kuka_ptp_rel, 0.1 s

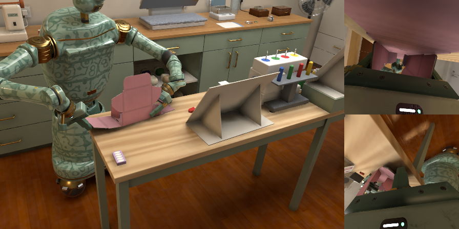R joints 95 70 -79 102 -91 79 -137, 552 -282 802, 9 55 -83, -62 -62 -48, 0. L joints 82 31 -69 80 142 -70 128, 587 9 788, -14 -88 -46, 99 -17 1, 104. Torso joints 137. Base. Camera 1482 -846 1515, -55 65 -52, 74 67 5

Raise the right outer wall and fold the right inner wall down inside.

R: PTP_REL {A1 2.63, A2 -1.42, A3 -0.33, A4 1.13, A5 -3.87, A6 2.11, A7 0.04}
L: PTP_REL {A1 0.29, A2 -0.21, A3 -0.36, A4 -0.40, A5 -0.15, A6 -0.36, A7 0.38}
L: GRIP(99.0)
